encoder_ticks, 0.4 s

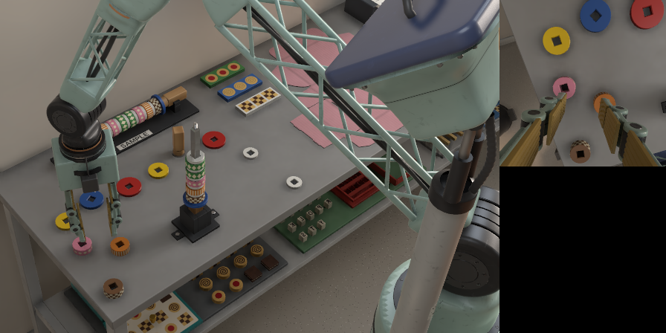R joints -26 47 107 -1 27 52, 696 325 82, -2 -1 -100, -43 -90 2, 54. Torso joints 151. Base. Camera -367 886 1463, 51 -48 -71, -65 -76 4
1750,2586,3271,2042,2351,2639,54,151,0,0,2048

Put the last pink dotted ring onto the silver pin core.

1743,2618,3224,2050,2351,2638,54,151,0,0,2048
